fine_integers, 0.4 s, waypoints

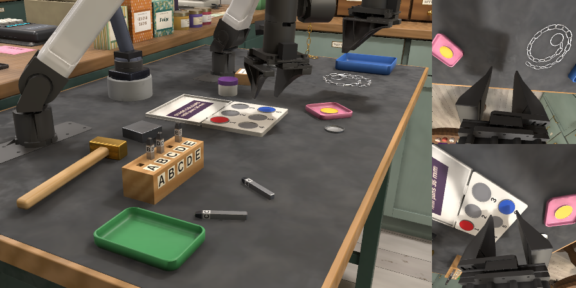R 317 54 897, -2 -1 -100, 62 78 -2, 45. L 398 298 960, -3 -2 -100, 2 100 -2, 44. Camera 735 -760 1154, -51 77 -38, 83 55 1
31686,5439,89694,-10323,-29535,228,4494,39827,29803,96049,-274,-31162,292,4383

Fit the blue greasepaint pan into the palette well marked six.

30951,4649,93847,-10321,-29540,214,4492,39844,29802,96046,-287,-31161,265,4384
